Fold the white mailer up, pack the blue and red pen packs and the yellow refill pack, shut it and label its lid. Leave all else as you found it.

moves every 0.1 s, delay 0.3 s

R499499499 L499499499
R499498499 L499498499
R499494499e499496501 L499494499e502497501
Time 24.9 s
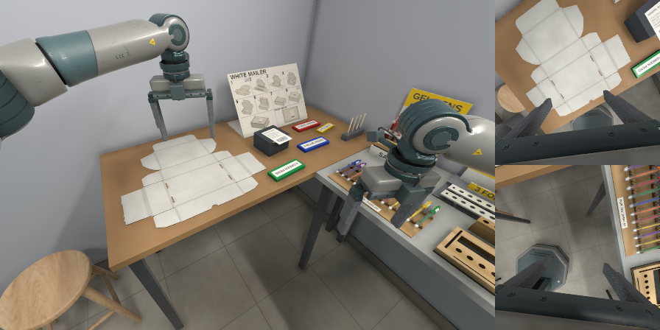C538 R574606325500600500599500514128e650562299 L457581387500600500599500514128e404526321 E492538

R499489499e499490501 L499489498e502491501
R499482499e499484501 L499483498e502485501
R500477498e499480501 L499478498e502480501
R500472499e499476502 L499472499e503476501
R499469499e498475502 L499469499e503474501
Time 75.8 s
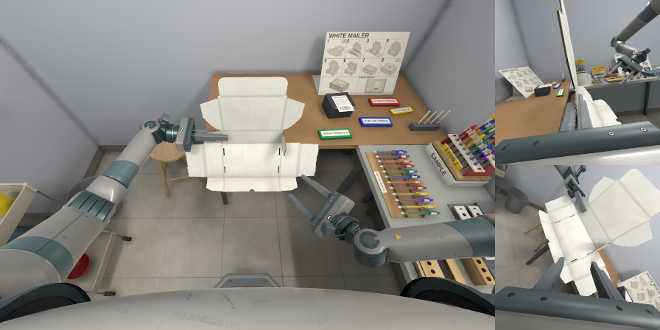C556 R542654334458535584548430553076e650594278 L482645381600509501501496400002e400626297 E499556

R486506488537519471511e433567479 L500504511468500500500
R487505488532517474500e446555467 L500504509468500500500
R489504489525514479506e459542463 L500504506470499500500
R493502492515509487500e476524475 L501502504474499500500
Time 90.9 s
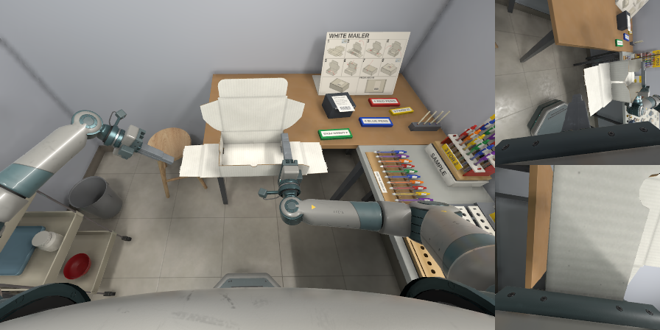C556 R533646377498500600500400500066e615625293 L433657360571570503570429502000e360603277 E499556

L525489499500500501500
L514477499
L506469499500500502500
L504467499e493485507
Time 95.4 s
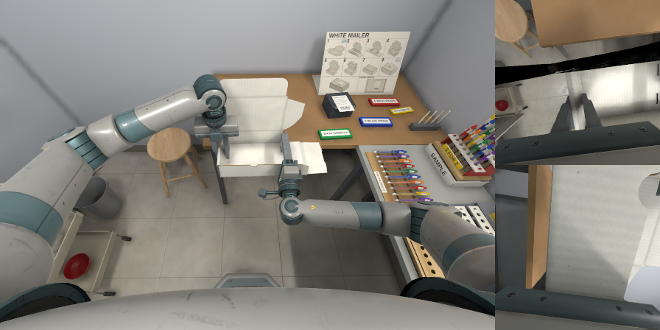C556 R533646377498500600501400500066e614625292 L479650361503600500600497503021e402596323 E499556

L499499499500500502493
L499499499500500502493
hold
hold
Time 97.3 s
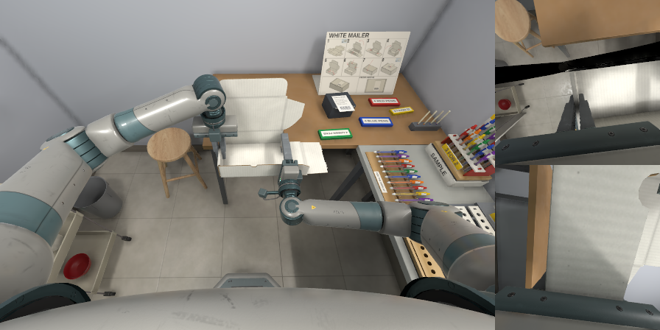C556 R533646377498500600500400500066e614625292 L477650361501600500600499504008e402595323 E499556

R500499491
R500499477
R501499458e507507483
R502499442500499499500e509509476
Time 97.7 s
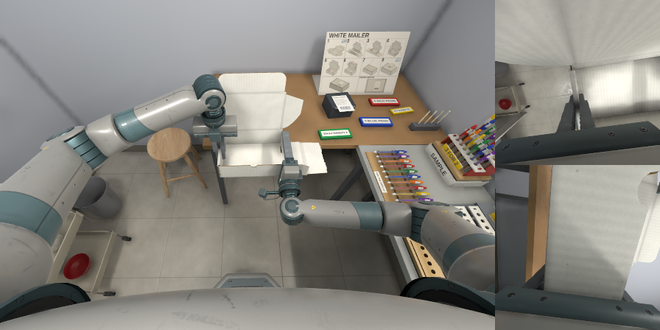C556 R533646377498500600500400500088e615624292 L477650361501600500600499504008e402595323 E499556

R502499432e510510471
R501499429e508512468
R502500436498498503500e510509470
R504500451493497509500e516501476
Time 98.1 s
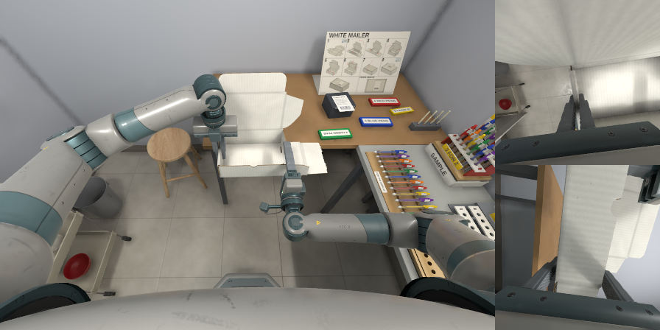C556 R534646362498501600499400501088e617626287 L477650361501600500600499504008e402595323 E499556

R507501468486494517493e526488484
R509501482478492526500e539471491
R510503490471490532485e550456496
R510505495468489536500e556443497
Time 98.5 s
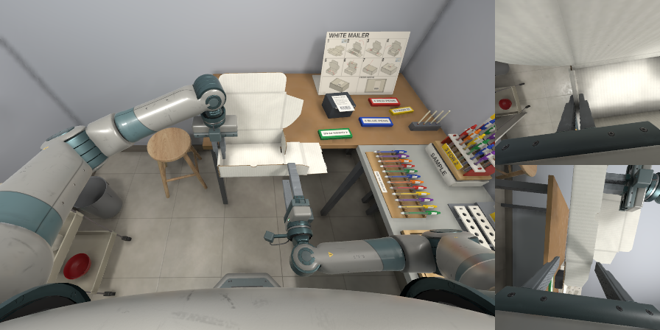C556 R536646340493508599508401509081e624628275 L477650361501600500600499504008e402595324 E499556

R510506495467488537484e559432495
R510504494467488537500
R510497490466488537484
R509490485466487537500
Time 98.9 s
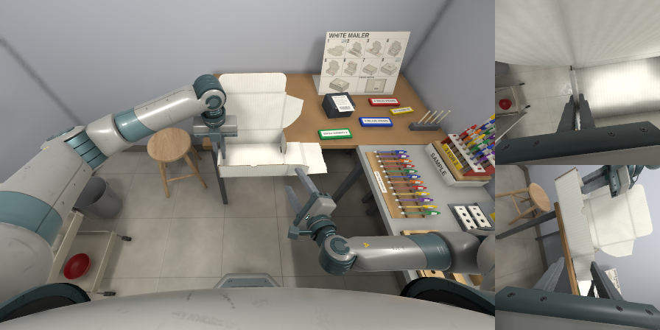C556 R539648338475533591538417541052e636617274 L477650361501600500600499504008e402595323 E499556

R509486485465492534484
R508488489463501528500
R507492497462511520491
R505497504462518510500
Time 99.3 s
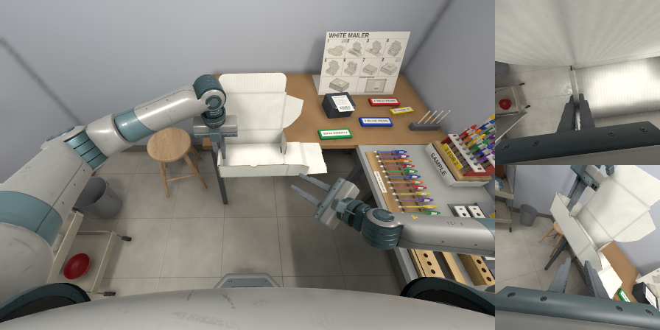C556 R542648335445549568557463573020e655591269 L477650361500600500600500504008e402595323 E499556

R504501506462522502500e491483540
R502501503461525497500e486487549
R502498498459526496500
R501495493458527495500
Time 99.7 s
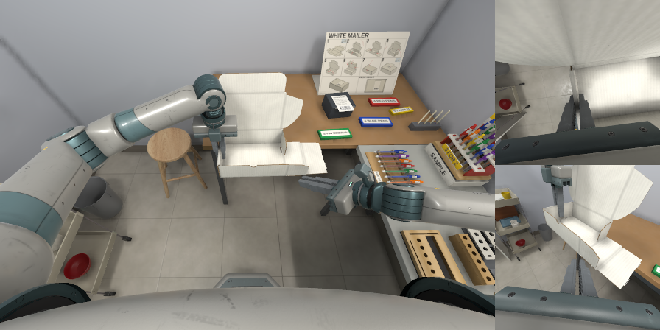C556 R545645335441562551571511569008e660577270 L477650362500600500600500504008e402595324 E499556

R501494492460525496493
R500494499469519496500
R499496507480513497500
R498497508490506498500
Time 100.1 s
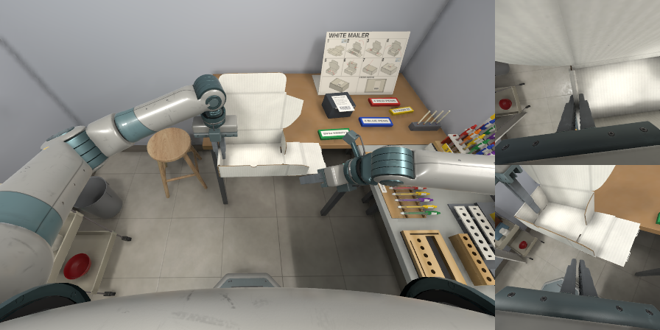C556 R546645334457585530589533532008e655573285 L477650361500600500600500504008e402595323 E499556

R499499507
R503499515499501499500
R504500526500501498500
R500501538498501496500
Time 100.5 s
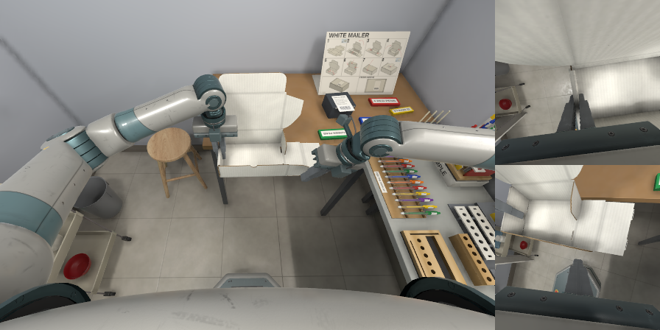C556 R546644336463592515593535510000e649570296 L477650361500600500600500504008e402595323 E499556

R492503542496501494500e472498538
R480503540495501492500e462499547
R469503533495501492500e453500551
R460502521495501492500
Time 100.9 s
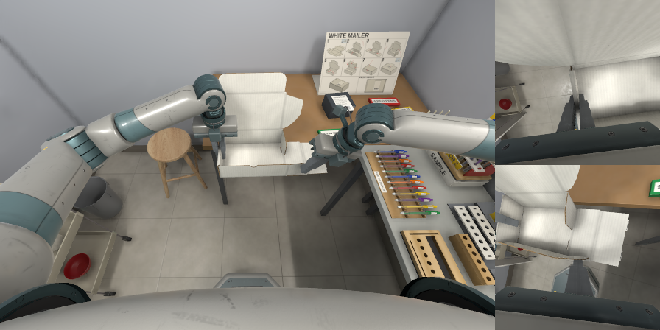C556 R546644346466593514594533508000e647570300 L477650361500600500600500504009e401595324 E499556

R456502509495501492500
R455502493495501492500
R458502481495500493500
R467501473496500495500
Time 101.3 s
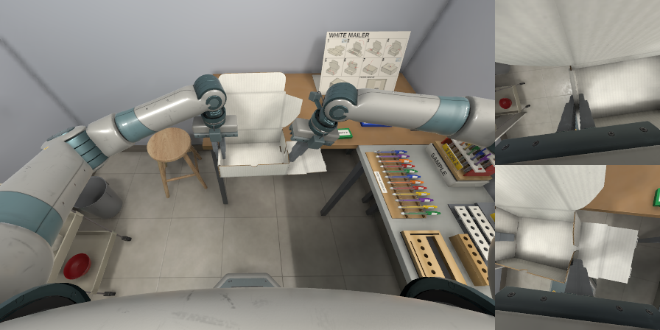C556 R536646356475597507597525506000e632570316 L477650361500600500600500505009e402595323 E499556

R478501471497500497500
R489500479
R497500491
R505499509500500501500
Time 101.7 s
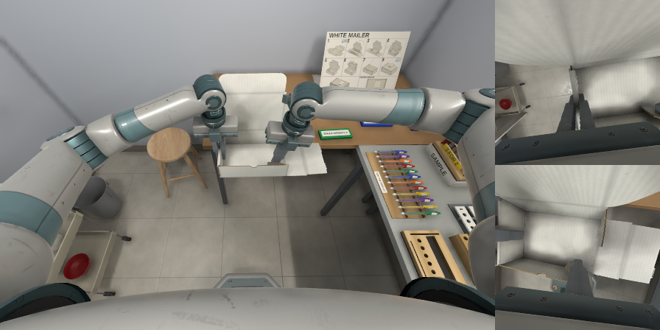C556 R522647349483599501599516504000e616572328 L477650361500600500600500503008e402595323 E499556

R513498522501500503500e510495495
R524497528503500504500
R532496524505500506500
R540496516506500508500
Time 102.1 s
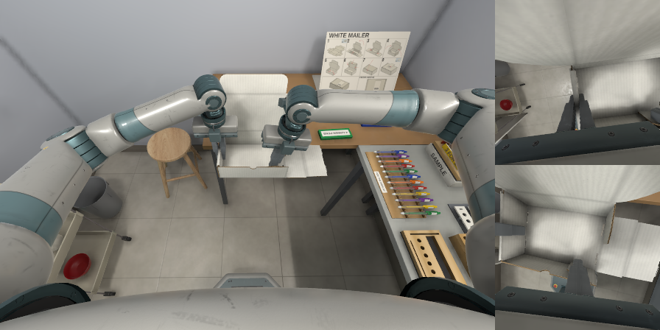C556 R522647349483599501599516504000e615572328 L477650361500600500600500503009e402595323 E499556

R545495509505499511500
R552493509503499516500
R558493511500498521500
R564500512497499523500
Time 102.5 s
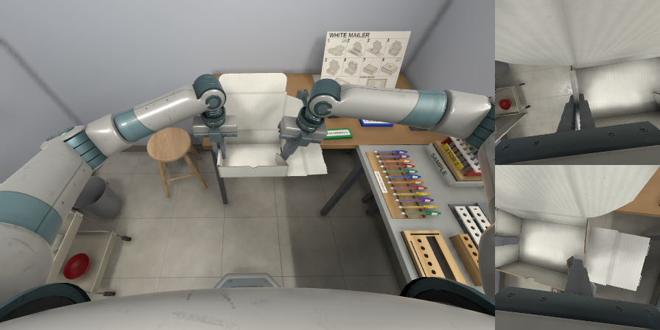C556 R533646357476597506597524505000e625570322 L477650361501600500600499503008e402595323 E499556

R566508510496499523500e537505449
R567514508495499522500
R564516507496499520500
R555514505496499517500
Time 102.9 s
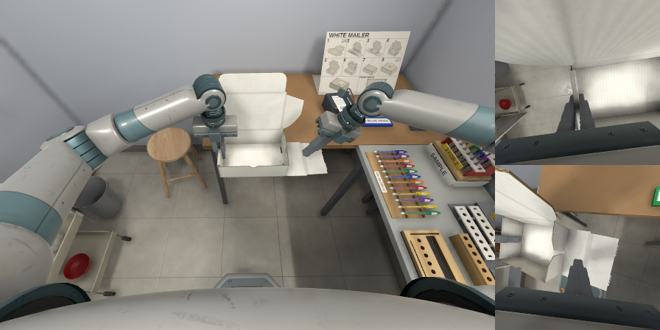C556 R554645361453588504588546506000e644571303 L477650361501600500600499504008e402595323 E499556

R541511504497500514500
R524505501
R509502500
hold
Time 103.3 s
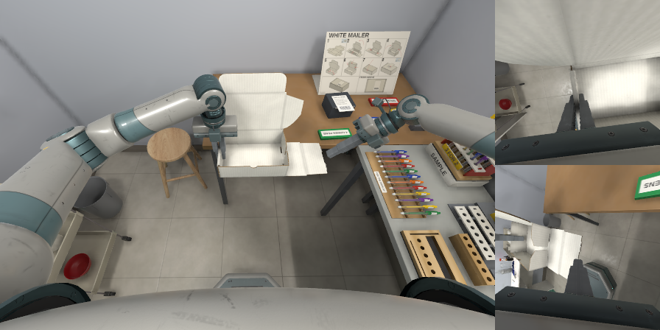C556 R575650364434575498575566503000e651575290 L477650361500600500600500504008e401595323 E499556

hold
hold
hold
hold
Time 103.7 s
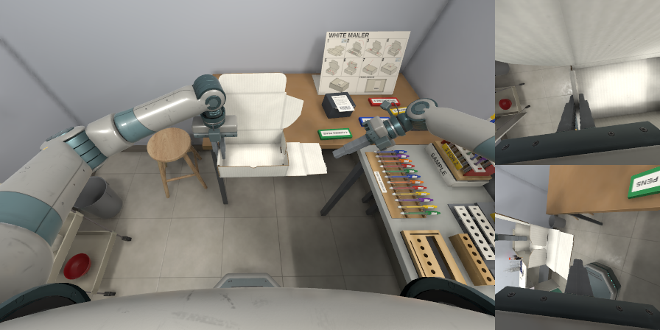C556 R580652365430571498571570502000e652577289 L477650361501600500600499504008e401595323 E499556

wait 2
R496510498
R493522497
R487529496499500501500
R481526497e489515510
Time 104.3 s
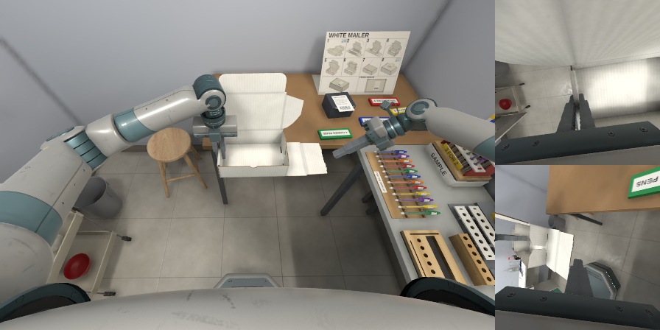C556 R579652365430572498572570502000e651577289 L477650361500600500600500504008e401595323 E499556

R473517497e490510511
R469505498
R475489498501500499500
R485477499
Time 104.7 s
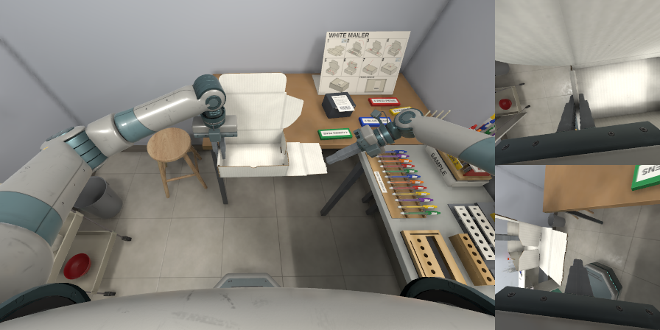C556 R573662364429571497571571502000e648582291 L477650361500600500600500504008e401595323 E499556

R494469499500500498500
R495466499500500498500
R493463499500500498500
R489462499500500497500
